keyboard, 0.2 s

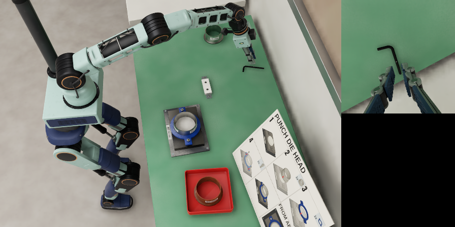R 255 1383 1140, 34 94 -7, 20 0 98, 19. Base. Camera 1446, -7 85 53, 100 8 0

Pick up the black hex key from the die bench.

> d1 f8 s1
